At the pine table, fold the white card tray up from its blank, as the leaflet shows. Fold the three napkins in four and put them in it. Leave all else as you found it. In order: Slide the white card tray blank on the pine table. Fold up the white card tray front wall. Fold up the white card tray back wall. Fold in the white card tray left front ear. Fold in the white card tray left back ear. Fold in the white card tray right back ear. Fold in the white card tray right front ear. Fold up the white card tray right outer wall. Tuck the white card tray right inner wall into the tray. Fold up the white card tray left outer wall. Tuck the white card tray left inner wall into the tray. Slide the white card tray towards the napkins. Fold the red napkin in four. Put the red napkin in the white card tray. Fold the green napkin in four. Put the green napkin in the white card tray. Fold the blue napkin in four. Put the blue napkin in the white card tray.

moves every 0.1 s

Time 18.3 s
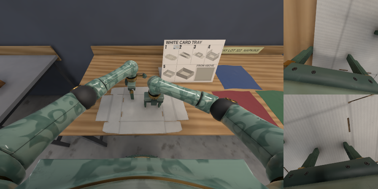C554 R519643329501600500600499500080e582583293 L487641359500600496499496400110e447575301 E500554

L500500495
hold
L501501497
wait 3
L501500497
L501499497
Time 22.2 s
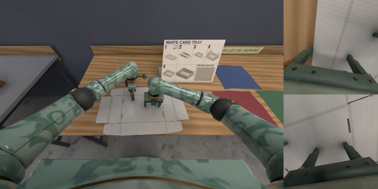C554 R519643329501600500600499500080e582583293 L487641357500600497504497400110e445577300 E500554

L501496491499500500500
L501495490
L502494490
L501493491
L500492493
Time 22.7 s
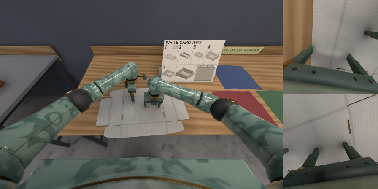C554 R519643329501600500600499500080e582583294 L488638352500600497504497400110e440578300 E500554

L499492494
L500492494
L500491494
L500492494
L500495496
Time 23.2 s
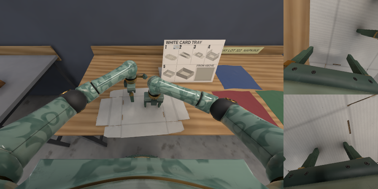C554 R519643329501600500600499500080e582583293 L487633349500600496504496400110e436578299 E500554

hold
hold
hold
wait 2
L501500501
hold
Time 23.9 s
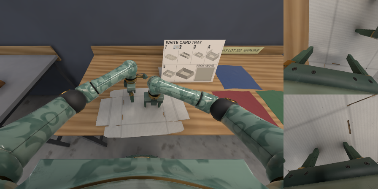C554 R519643329501600500600499500080e582583293 L488633348500600496504496400110e436578299 E500554

L500500501
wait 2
R501505501
R501505503 B498500500
R501505505 B496500500
R501505507 B494500500
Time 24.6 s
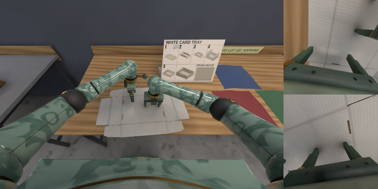C554 R519643329501600500600499500080e582583293 L488633348500600496504496400110e436578299 E500554

R501505509 B491500500
R501505511 B489500500
R501505512 B488500500
R501505513 B487500499
R501505514 B486500499
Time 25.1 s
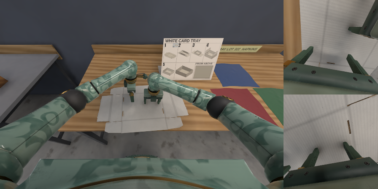C554 R519643335501600500600499500080e579582295 L488633348500600496504496400110e436578299 E500554

R502505515 B486500500
R502505515 B485500500
R502505516 B485500500
R502505515 B485500500
R502505515 B485500500
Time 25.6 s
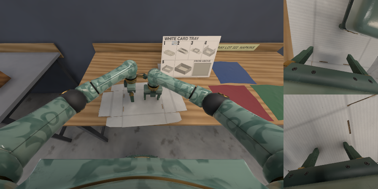C554 R519643344501600500600499500080e574580298 L488633348500600496504496400110e436578300 E500554

R502505514 B486500499
R502505512 B487500499
R502505511 B489500500
R503506509 B490500500
R502506507 B492500500
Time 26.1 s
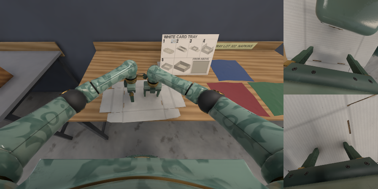C554 R519643351501600500600499500080e569578300 L488633348500600496504496400110e436578300 E500554

R502506505 B494500500
R502506503 B497500500
hold
hold
R500500499500500500500 L498499492504500500500
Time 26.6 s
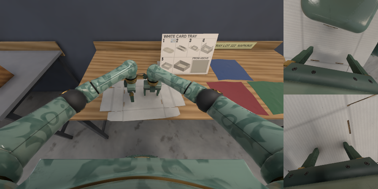C554 R519643353501600500600499500080e568578300 L488633348500600496504496400110e436578299 E500554

R500501498500501500500 L496497483509501500500
R500501497 L495496478510501500500
R500501495500501500500 L495496476510500500500
R500501495500501500500 L495497476511500501500
R500501496500501500500 L495496476511501501500
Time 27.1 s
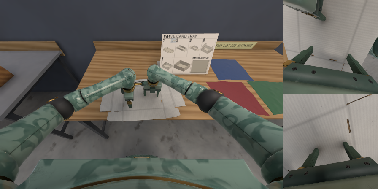C554 R519643351501600500600499499080e569578299 L485631338500599513503513401110e422583293 E500554

R500501495500501500500 L494495475511501500500
R500501495500502500500 L494496474512501500500
R501501495 L495495474512501500500
R501501496 L495494474512501501500
R500501496499501500500 L494495473512501501500
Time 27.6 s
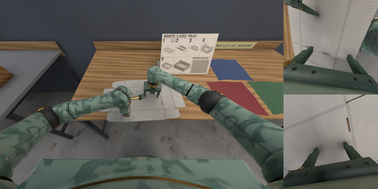C554 R519643349501600501600499497080e571579299 L482628323500592539501539408110e412587285 E500554

R500501495 L494495474512501500500
R500501495500501500500 L495496475512501500500
R500502495500502500500 L496498476511500501500
R500502495 L497502478511500501500
R501502496500501500500 L498505482511500500500
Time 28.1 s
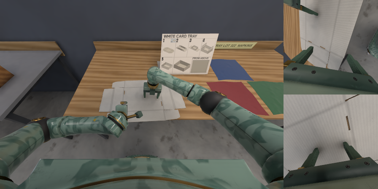C554 R519643347501600500600499494080e572579298 L479627309500581559500559419110e407593275 E500554

R501502496500501500500 L499503489507500500500
R501502496 L500501496
hold
R500502498
hold
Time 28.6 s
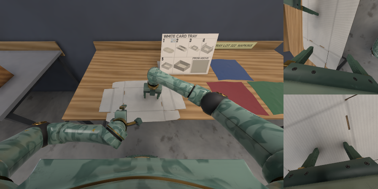C554 R519643346501600500600499493080e573580298 L479628306500577564500564423110e407594273 E500554

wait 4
L499500499
hold
hold
hold
L501505503500499500500
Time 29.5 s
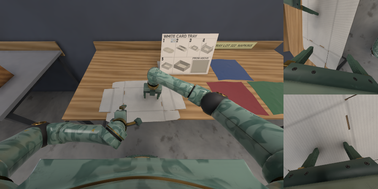C554 R519643346501600500600499493080e573580298 L479628306500577563500563423110e407594273 E500554

L502510507499498500500
L502512508498498500500
L501512508498498500500
L500512508
L500512507
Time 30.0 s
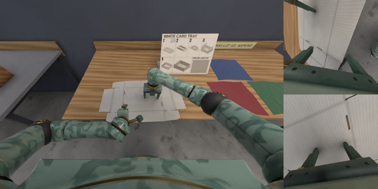C554 R519643346501600500600499493080e573580298 L480635311498579562503562421110e408594274 E500554

L500510509
L500506510
L500499507
L500493503
L500491501
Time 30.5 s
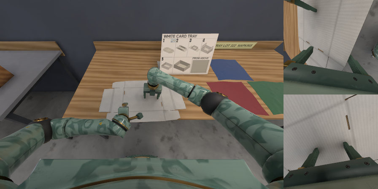C554 R519643346501600500600499493080e573580298 L480636314498579561503561421110e408593276 E500554

L500490501
L501489502
L501488503
L501487504
L501487506
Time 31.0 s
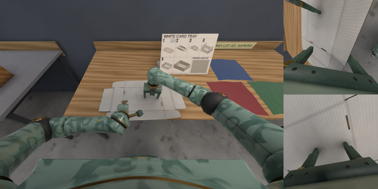C554 R519642346501600500600499493080e573580298 L480630315498579561502561421110e408592277 E500554

L501486508e502495507
L501486510e502494508
L502487512499499500500e502495508
L502489513496499499500
L501490515494500499500
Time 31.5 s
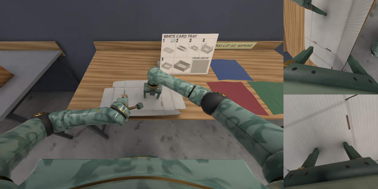C554 R519643346501600501600499493080e573580298 L480624320498582557502557418110e409590281 E500554

L501492516493500499500
L501494516493499499500
L501496516493499499500
L501497516493499499500
L501499516493499499500
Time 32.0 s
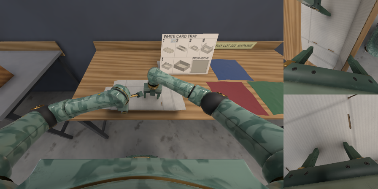C554 R519643346501600501600499493080e573580298 L480622328498590544503544410110e411585286 E500554

L501501515493500499500
L501501515493500499500
L501502514493499499500
L501503513493499499500
L501504511494500499500
